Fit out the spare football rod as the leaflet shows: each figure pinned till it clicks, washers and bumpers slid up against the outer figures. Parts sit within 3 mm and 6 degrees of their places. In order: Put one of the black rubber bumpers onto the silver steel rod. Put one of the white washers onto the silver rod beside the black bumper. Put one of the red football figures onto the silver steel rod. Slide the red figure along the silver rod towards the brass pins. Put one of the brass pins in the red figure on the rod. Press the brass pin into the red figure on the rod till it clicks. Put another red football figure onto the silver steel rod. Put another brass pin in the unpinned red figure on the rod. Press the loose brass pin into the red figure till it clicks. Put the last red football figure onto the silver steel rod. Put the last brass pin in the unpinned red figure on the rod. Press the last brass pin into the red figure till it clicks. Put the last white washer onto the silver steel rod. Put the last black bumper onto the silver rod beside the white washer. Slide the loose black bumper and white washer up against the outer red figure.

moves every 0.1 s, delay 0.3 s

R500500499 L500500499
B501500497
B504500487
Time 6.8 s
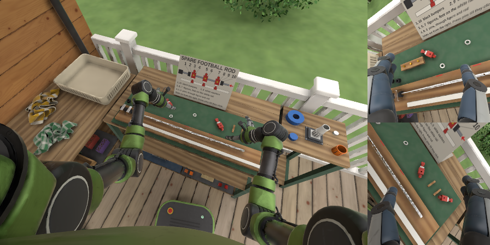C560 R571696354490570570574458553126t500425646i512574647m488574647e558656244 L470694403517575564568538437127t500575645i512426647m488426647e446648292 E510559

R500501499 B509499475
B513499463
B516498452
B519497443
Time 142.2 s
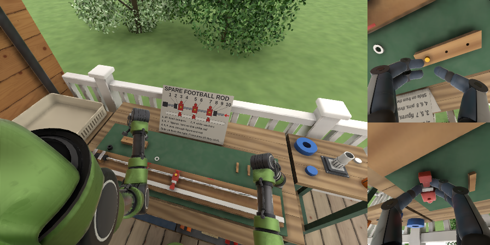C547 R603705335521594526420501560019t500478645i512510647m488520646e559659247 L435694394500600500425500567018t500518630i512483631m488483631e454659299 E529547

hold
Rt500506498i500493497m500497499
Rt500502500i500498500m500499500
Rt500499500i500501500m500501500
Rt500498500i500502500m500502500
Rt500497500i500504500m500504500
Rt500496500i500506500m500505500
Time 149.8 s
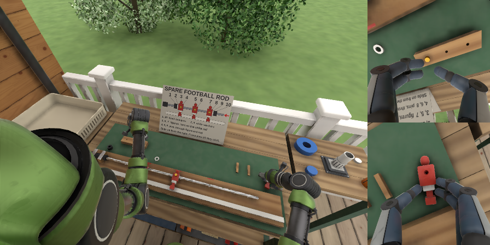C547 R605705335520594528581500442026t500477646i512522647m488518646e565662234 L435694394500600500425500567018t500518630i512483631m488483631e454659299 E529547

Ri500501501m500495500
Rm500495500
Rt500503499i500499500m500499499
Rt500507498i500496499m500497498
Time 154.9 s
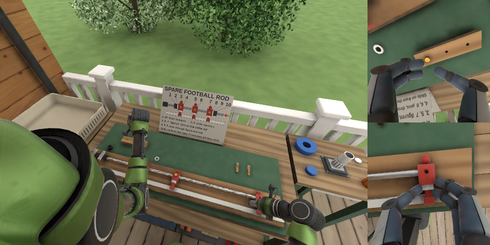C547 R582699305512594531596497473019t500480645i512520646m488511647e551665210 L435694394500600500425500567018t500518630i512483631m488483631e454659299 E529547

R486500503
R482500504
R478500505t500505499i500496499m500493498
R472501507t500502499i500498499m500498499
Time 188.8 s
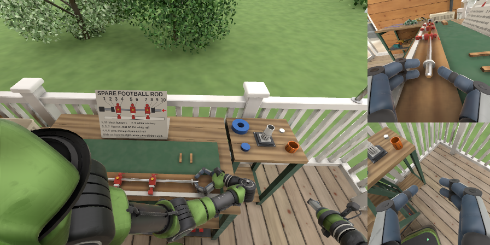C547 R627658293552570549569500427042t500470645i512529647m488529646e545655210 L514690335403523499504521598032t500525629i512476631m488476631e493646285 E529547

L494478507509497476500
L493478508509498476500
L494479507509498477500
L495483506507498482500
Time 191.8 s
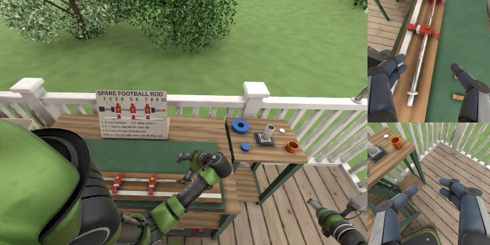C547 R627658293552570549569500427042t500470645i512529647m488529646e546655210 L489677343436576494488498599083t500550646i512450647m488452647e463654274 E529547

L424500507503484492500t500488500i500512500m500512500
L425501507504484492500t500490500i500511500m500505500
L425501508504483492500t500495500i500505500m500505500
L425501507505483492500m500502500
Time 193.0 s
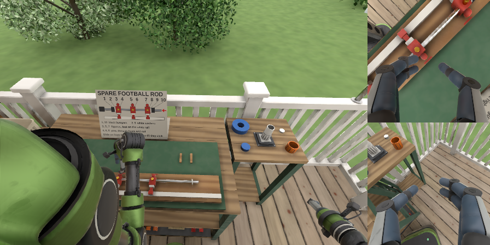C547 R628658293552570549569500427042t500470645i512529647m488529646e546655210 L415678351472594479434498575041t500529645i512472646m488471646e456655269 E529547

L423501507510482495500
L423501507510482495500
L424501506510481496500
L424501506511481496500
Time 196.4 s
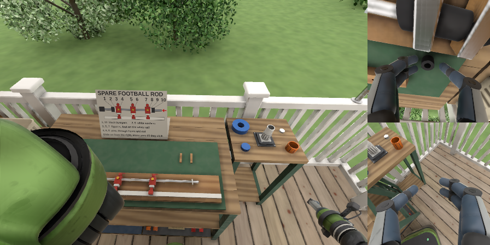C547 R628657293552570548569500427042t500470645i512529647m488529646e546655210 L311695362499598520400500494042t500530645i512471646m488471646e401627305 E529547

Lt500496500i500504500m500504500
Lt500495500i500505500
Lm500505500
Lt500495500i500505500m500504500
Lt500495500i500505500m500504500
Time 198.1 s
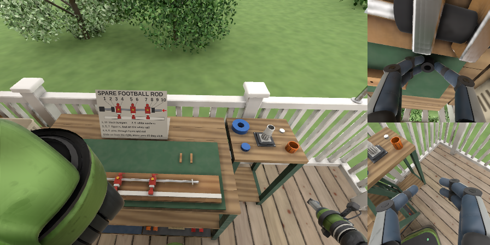C547 R628657293552570548569500427042t500470645i512529647m488529646e546655210 L311695362498598520400500494020t500518645i512483647m488480647e400627305 E529547

hold
Lt500490497
Lm500510497
Li500507498
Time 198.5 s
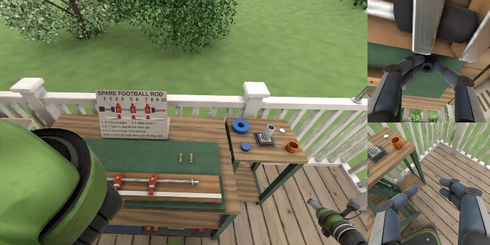C547 R628657293552570548569500427042t500470645i512529647m488529646e546655210 L311695362499598520400500494019t500517645i512484646m488480647e400627305 E529547

Lt500489496
L500498499
L500494499
L500487499i500508497m500511497
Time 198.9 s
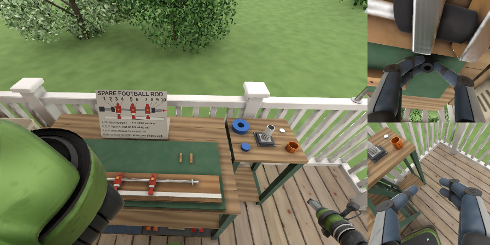C547 R628657293552570548569500427042t500470645i512529647m488529646e546655210 L311695362498598520400500494019t500517645i512484646m488480647e401627305 E529547

L501479500t500489496
L502469500t500488496i500509497m500511496
L509462499500501502500
L519459497500502505500m500512496
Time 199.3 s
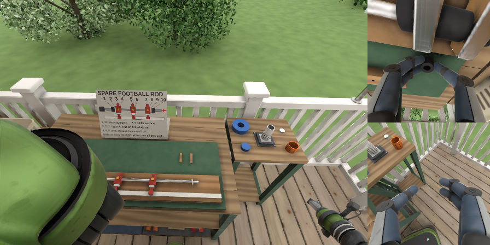C547 R628657293552570548569500427042t500470645i512529647m488529646e546655210 L311693362498598520400500494019t500517645i512484646m488480647e401628304 E529547

L535462496500503509500
L551469494500505511500
L565480492499506511500
L573490491497507509500
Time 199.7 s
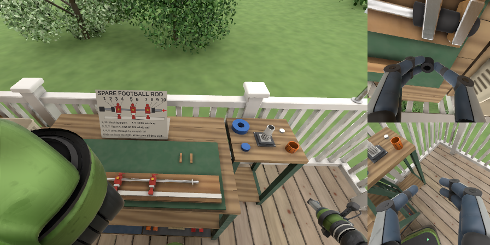C547 R628657293552570548569499427042t500470645i512529647m488529646e546655210 L314680361495598521400496495019t500517645i512484646m488480647e408634302 E529547

L576496491495508506500
L577500492494509504500
L578501492493510503500
L578502492492511502500
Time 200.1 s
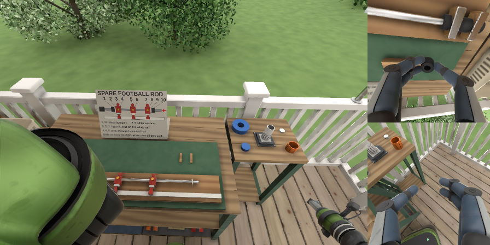C547 R628657293552570548568499427042t500470645i512529647m488529646e546655210 L335674359485597520401484502018t500517645i512484646m488480647e427646293 E529547

L578502492490512501500
L578502492488514499500
L577502492486515498500
L577502492485516498500
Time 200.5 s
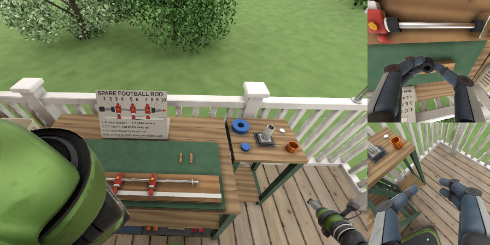C547 R628657293552570548568499427042t500470645i512529647m488529646e546655210 L360673356482597514403480514018t500517645i512484646m488480647e443652284 E529547

L577503492484517499500
L578503493484518499500
L576503493482518500500
L573502494479517500500
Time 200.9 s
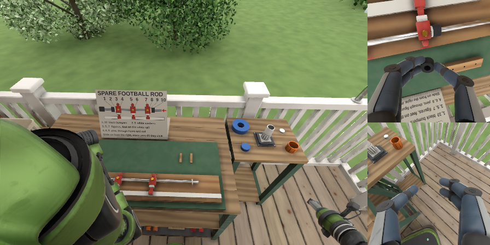C547 R628657293552570548568500427042t500470645i512529647m488529646e546655210 L386674354484599502407484533018t500517645i512484646m488480647e452654277 E529547

L569503494474517500500
L564503496471516501500
L562503496468516502500
L561503496468517503500
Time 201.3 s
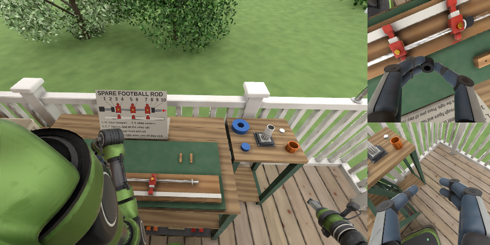C547 R628658293552570548568500427042t500470645i512529647m488529646e546655210 L410674351482597484416493553018t500517645i512485646m488480647e455655274 E529547

L563503496470518504500
L567503495475520506500
L571502493481523507500
L575502491488526508500
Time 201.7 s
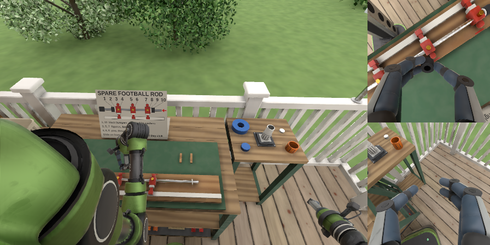C547 R628658293552570548569500427042t500470645i512529647m488529646e546655210 L431674349473586456427512568018t500517645i512485646m488480647e457654281 E529547

L578502490493528509500
L579503489495529510500
L579503490497528510500
L579503490498528511500
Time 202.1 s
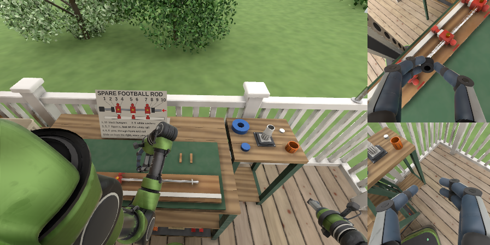C547 R628658293552570548568500427042t500470645i512529647m488529646e546655210 L454674346452572450446521581018t500517645i512485646m488480647e462654281 E529547

L579503489498526511500
L579503489498524511500
L579504489498522512500
L579504489498520512500
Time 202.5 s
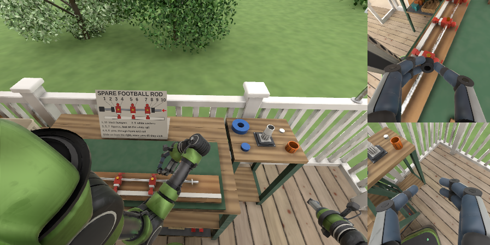C547 R627658293552570548568500427042t500470645i512529647m488529646e546655210 L479675343430563467472519594018t500517645i512485646m488480647e469653282 E529547

L579504489498517513500
L578504489498515514500
L570510490498512516500
L557520490499510517500
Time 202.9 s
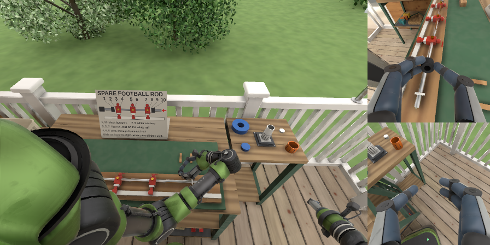C547 R627658293552570548568500427042t500470645i512529647m488529646e546655210 L505675340415551485494519598018t500517645i512485646m488480647e483649285 E529547

L538530490499507518500
L518537491499505516500
L501536493499503512500
L490527496
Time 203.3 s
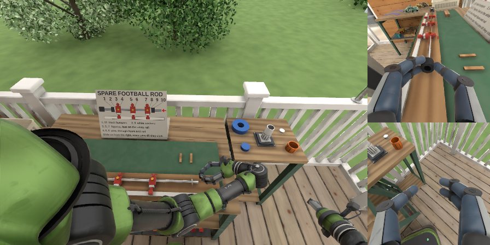C547 R627658293552570548568500427042t500470645i512529647m488529646e545655210 L526679337406533496503521598018t500517645i512485646m488480647e503640288 E529547

L487516498500500502500
L490508499
hold
hold
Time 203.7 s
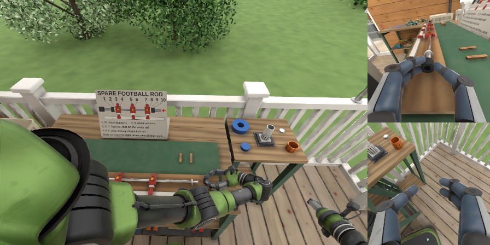C548 R625665293552570548568500426042t500470645i512529647m488529646e542661210 L526696336402520501505522597018t500517645i512485646m488480647e508642291 E529547

hold
L498501500
L496501500
hold
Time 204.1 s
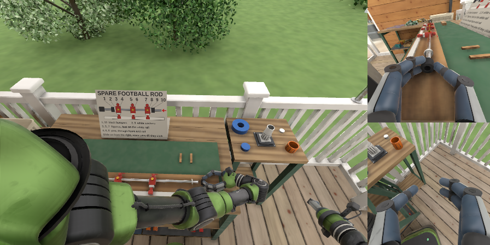C547 R627658293552570548569500427042t500470645i512529647m488529646e545655210 L526690335402520499503522598018t500517645i512485646m488480647e509636290 E529547

L497501499
hold
hold
hold
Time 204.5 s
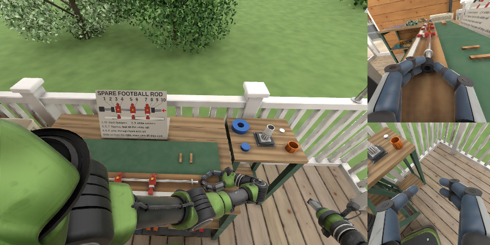C547 R627658293552570549569500427042t500470645i512529647m488529646e545655210 L525690335402520499503522598018t500517645i512485646m488480647e508636289 E529547

hold
L499501500
hold
L499501500
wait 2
L498501500
L497502500
L496502500
L495502500
L494501500
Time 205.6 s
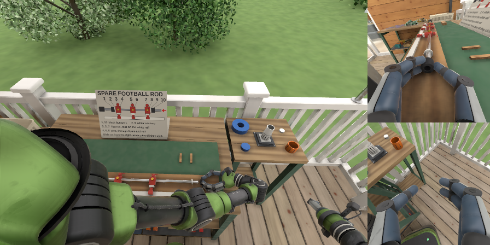C547 R627658293552570549569500427042t500470645i512529647m488529646e545655210 L525690335402520499503522598018t500517645i512485646m488480647e507637289 E529547

L493500500
L493500500
L492501499i500506498m500513496
L493501499
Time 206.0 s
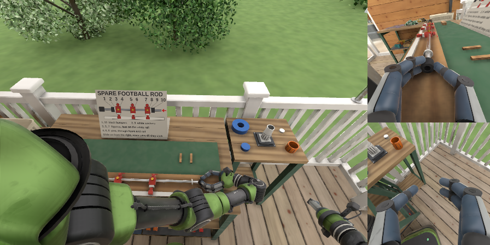C547 R627658293552570549569500427042t500470645i512529647m488529646e545655210 L523691336402520499503522598018t500517645i512485646m488480647e505638289 E529547

L493501500
L493501500
L492501500
L492500500
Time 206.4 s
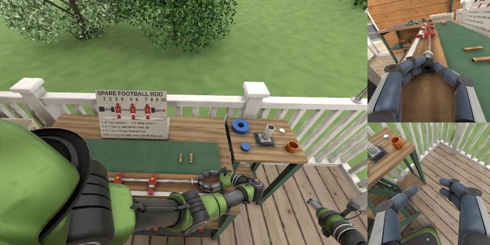C547 R627658293552570549569500427042t500470645i512529647m488529646e545655210 L521691336402520499503522598018t500517645i512485646m488480647e503640288 E529547

L492500500
L492501500
L493501499
L494501500
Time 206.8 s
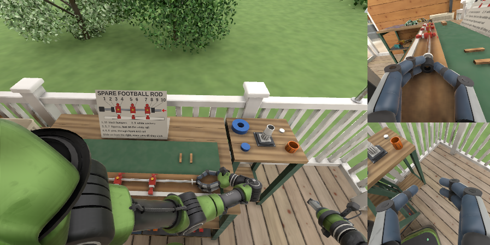C547 R627658293552570549569500427042t500470645i512529647m488529646e545655210 L519691336402520499503522598018t500517645i512485646m488480647e500642287 E529547

hold
hold
hold
hold
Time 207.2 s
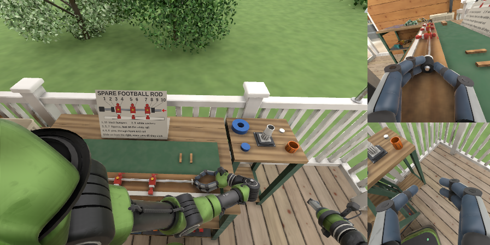C547 R627658293552570549569500427042t500470645i512529647m488529646e545655210 L517691336402520499503522598018t500517645i512485646m488480647e498643287 E529547

Lt500494498i500503499m500507498
Lt500501500i500501500m500501500
Lt500502500i500499500m500499500
Lt500503500i500497500m500497500
Lt500503500i500496500m500496500
Lt500507500i500491500m500493500
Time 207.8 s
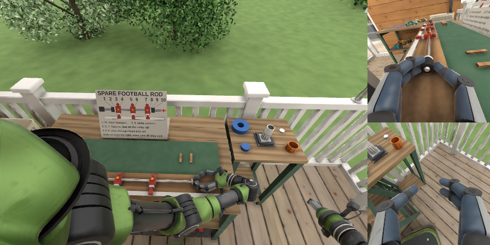C547 R627658293552570549569500427042t500470645i512529647m488529646e545655210 L516691336402520499503522598021t500519645i512484646m488479647e498643287 E529547

Li500492500m500496500
Lt500505500m500499499
hold
Lm500501500
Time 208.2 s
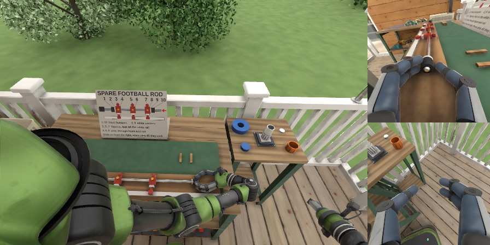C547 R627658293552570549569500427042t500470645i512529647m488529646e545655210 L516691336402520499503522598033t500525645i512477646m488473647e498643287 E529547

L500500499
L501500499
L505499499
L509498499
L513495500501500499500
L514492501502500496500
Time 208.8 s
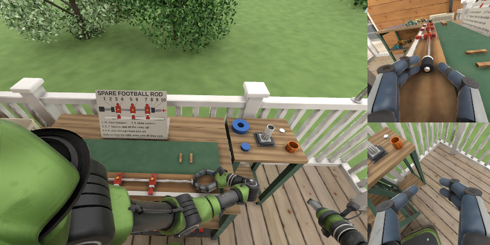C547 R627658293552570549569500427042t500470645i512529647m488529646e545655210 L517691336402520499503522598036t500527645i512474646m488474647e498643287 E529547

L512490503505499490500
L507489505507498484500
L502489507509497479500
L499489508511496476500
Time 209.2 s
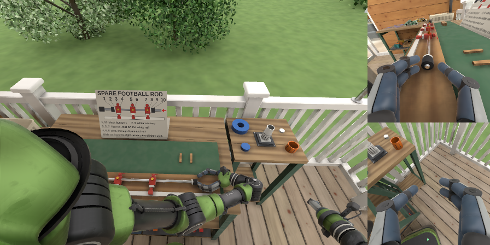C547 R627658293552570548569500427042t500470645i512529647m488529646e545655210 L521689336403523499504520598036t500527645i512474646m488474647e501641287 E529547

L496490508511497476500
L493491508510497479500
L489494507507498484500
L485498506505498490500
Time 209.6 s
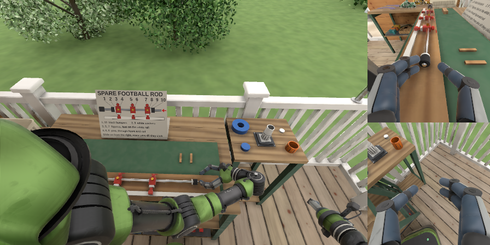C547 R627658293552570549569500427042t500470645i512529647m488529646e545655210 L522685338411545500504509599036t500527645i512474646m488474647e493646285 E529547

L482501504503498494500
L480502503501498497500
L478501501500497498500
L474501501500496499500
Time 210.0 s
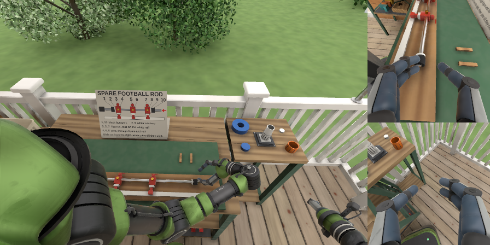C547 R627658293552570549569500427042t500470645i512529647m488529646e545655210 L519684341420561502502501600036t500527645i512474646m488474647e486649283 E529547

L467500501500495498500
L460501501500494498500
L453501501501493497500
L449501501501492497500
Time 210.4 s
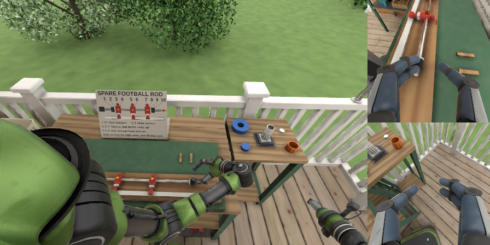C547 R627658293552570549569500427042t500470645i512529647m488529646e545655210 L512684342422563499499500600036t500527645i512474646m488474647e480651282 E529547

L447501501501491496500
L446501501501491496500m500499500
L449501500501492497500
L454501500501493497500
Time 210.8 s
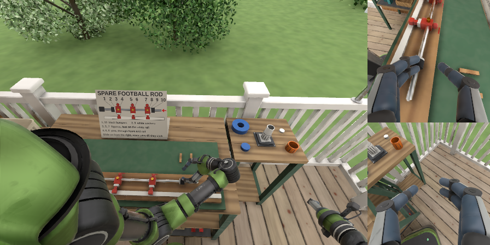C547 R627658293552570549569500427042t500470645i512529647m488529646e545655210 L497684342425566493490500600036t500527645i512474646m488475646e469653278 E529547

L461501500500495498500m500498501
L469501500500496499500
L477502500500497499500
L483502500
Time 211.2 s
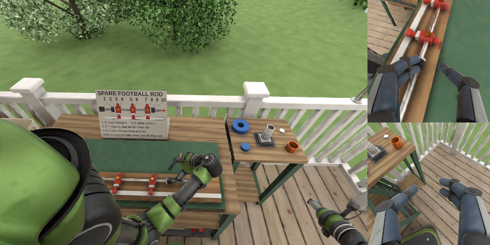C547 R627658293552570549569500427042t500470645i512529647m488529646e546655210 L481684343429569486481500598036t500527645i512474646m488475646e461655273 E529547

L488501500501498500500
L492501500501499500500m500501500
L495501500
hold
